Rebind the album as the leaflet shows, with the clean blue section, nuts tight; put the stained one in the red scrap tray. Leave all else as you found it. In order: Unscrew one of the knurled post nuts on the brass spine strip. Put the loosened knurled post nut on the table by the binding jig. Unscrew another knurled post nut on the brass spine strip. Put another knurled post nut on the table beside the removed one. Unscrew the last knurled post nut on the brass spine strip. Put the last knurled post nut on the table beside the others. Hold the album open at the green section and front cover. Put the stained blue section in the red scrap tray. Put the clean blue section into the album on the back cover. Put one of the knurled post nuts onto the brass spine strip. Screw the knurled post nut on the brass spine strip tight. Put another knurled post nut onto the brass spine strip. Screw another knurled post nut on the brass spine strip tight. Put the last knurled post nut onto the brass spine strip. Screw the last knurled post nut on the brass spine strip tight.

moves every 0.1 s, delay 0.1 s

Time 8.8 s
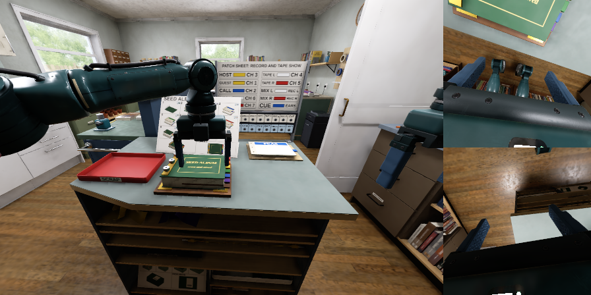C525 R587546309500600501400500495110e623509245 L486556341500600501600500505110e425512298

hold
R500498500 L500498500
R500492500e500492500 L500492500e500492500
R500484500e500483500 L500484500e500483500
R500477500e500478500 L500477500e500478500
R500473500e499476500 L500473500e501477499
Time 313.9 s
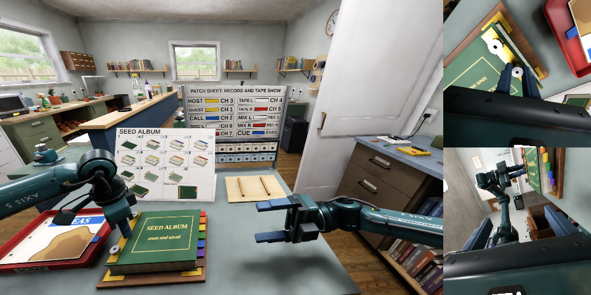C525 R518581315401507491507600500096e625552271 L431600322499600501439499579019e376554272

L501500500501562501500
L501500500500561501500
L501500500501561501500
L501500500501561501500
L501500500501561501500
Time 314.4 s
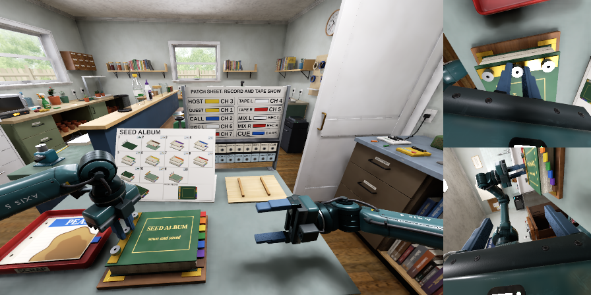C525 R518582315401507491507600500096e625552271 L431601321500600501554500584019e376554271

L501500501501561501500
L501500501501562501500e500497500
L501500501501561501500
L501500501501561502500
L501500501501561502500
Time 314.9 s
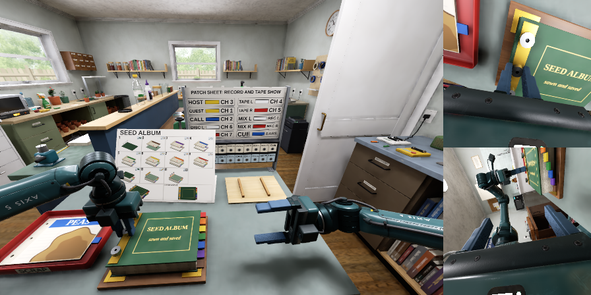C525 R518583315401507491507600500096e625552271 L431602321499600501599501487019e376554271

L501500501501557501500
L501500501500537500500
L502500501500511500510
L502500501500478500507
L500500500500452499500
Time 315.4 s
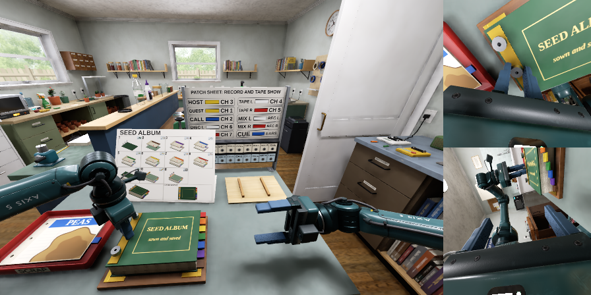C525 R518583315401507491507600500096e625552271 L431602322500600501581501442028e376554271

L499500500500441499500e499499499
L500500500500440499500
L500500500500439499500
L500500499499439499500
L500500500499438498500e500500500
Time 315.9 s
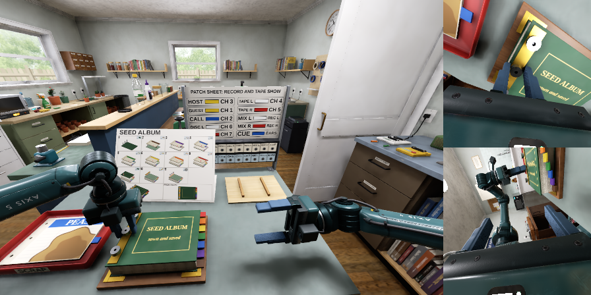C525 R518582315401507491507600500096e625552271 L431601321499600501584500554026e376554272

L500500500500439498500
L500500500500438499500
L500500500499438499500
L500500500499439499500e500498501
L500500500500439499500
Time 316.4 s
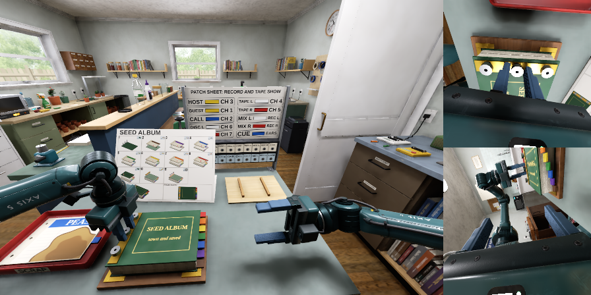C525 R518582315401507491507600500096e625552271 L431601322499600500499500600026e376555272

L500500500500439499500
L500500500500438498500
L500500500500439499500
L500500500500439499500
L500500500500439499500
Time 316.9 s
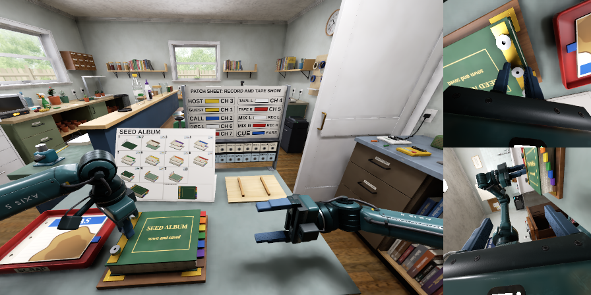C525 R518582315401507491507600500096e625552271 L431601322499600501405499533026e376555272

L500500500499439499500e500500500
L500500500499438498500
L500501500500438499500
L500501500500439499500
L501500500500440499500e500498501
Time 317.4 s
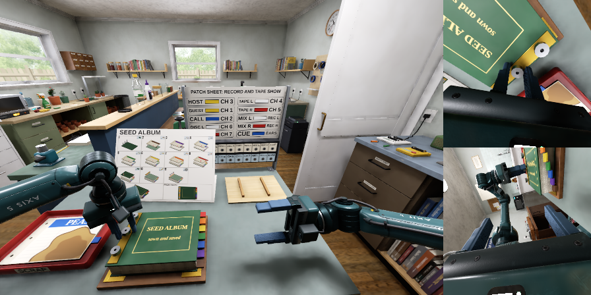C525 R518582315401507491507600500096e625552271 L431601322499600501422500437026e376556271

L500500500499439499500
L500499500499438498500
L500500500500439498500
L500500500500444499500
L500500500499464500500
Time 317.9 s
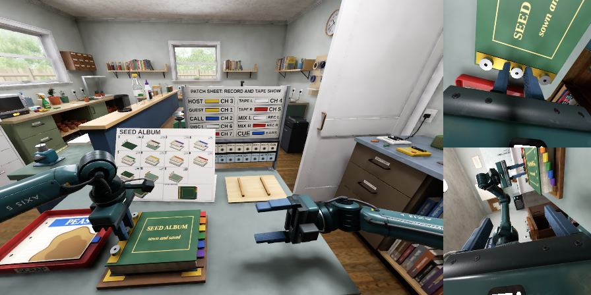C525 R518582315401507491507600500096e625552271 L431601322499600501531501405026e376556272

L500500500499486500500
hold
hold
L500500500500501500483
L500500500500505500500
L500500500501526500500
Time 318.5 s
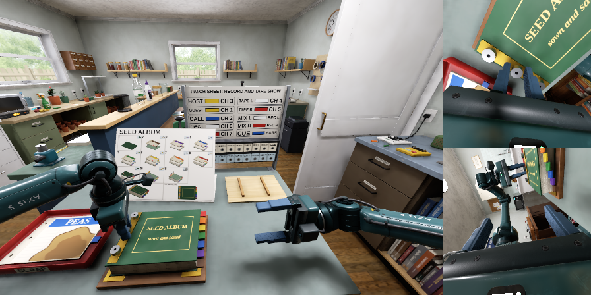C525 R518582315401507491507600500096e625552271 L431601322499600501543501410024e376556272

L500500499501548501500
L500500500500558501500
L500500500500561502500e500496501
L500500500501561501500
L500500500501561501500
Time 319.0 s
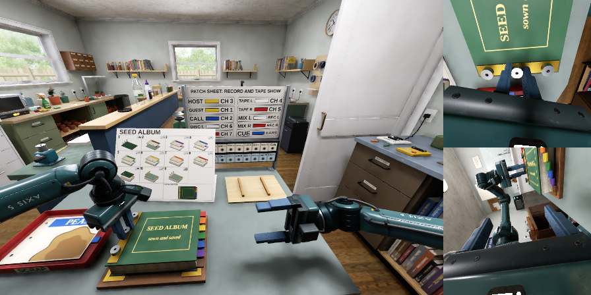C525 R518582315401507491507600500096e625552271 L431601321499600500454500411020e376555272

L500500501501561501500
L500500501501561501500
L500500501501561501500
L501500501501561501500
L501500501501561501500e499495500
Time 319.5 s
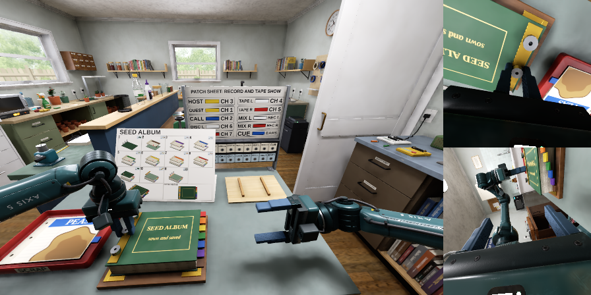C525 R518582315401507491507600500096e625552271 L431601321499600500400499502020e376555272

L501500501501562501500
L502500501501562501500
L502500501501561501500
L502500501501561501500
L502500501501561501500
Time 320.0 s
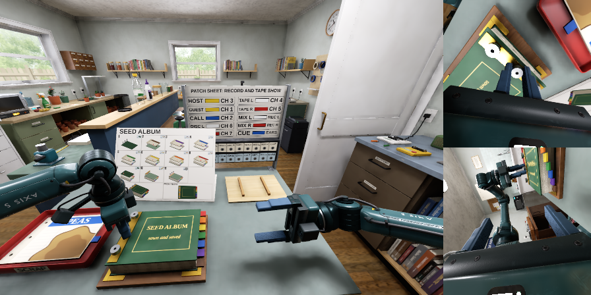C525 R518581315401508491508600500096e625552271 L431601321499600500458499591020e376554272

L502500500501562501500
L502500500501562501500
L502500500501561501500e500497500
L502500500501561501500
L502500499500562501500
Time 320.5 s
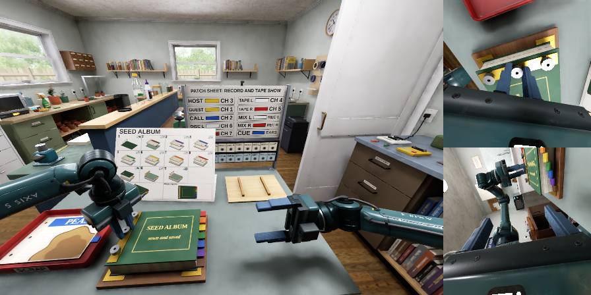C525 R518582315401507491507600500096e625552271 L430601322499600501564500577020e376553271

L502500499500561501500
L502500499500562501500
L502500499500561501500
L501500499500561501500
L501500499500558501500e500497500
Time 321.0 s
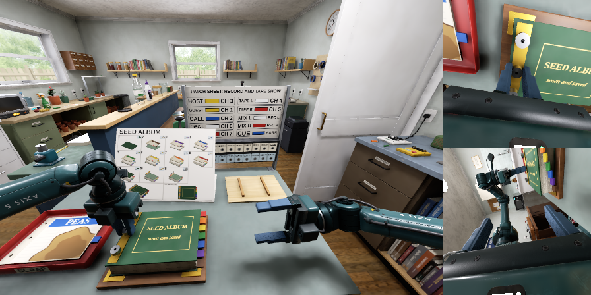C525 R518582314401507491507600500096e625552271 L431601322499600501599501487020e376554271

L501500499500537501500
hold
L501500500500502500500
hold
hold
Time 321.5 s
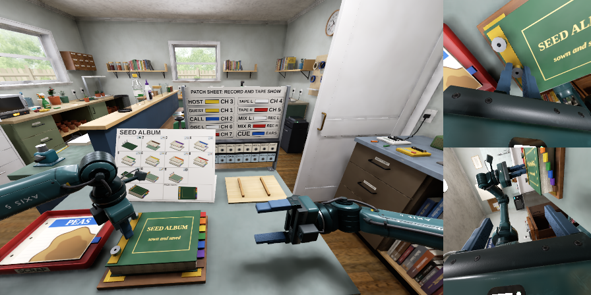C525 R518582315401507491507600500096e625552271 L431602322499600501578501437019e376553271

L501500500500500500510
L501500500500500500507
hold
hold
L500500500500496500500
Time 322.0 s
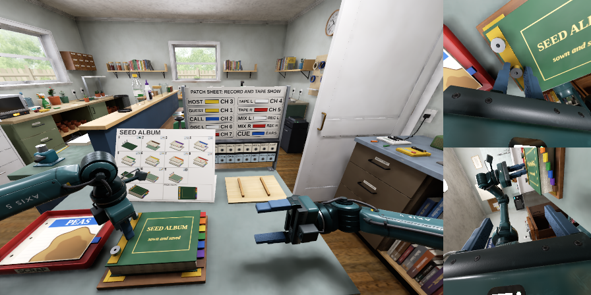C525 R518582315401507491507600500096e625552271 L431602322499600501577501437026e376553272

L500500500500478500500
L500500500500459499500
L500500499500450499500
L499500499499448499500
L500500500499447499500e499497500
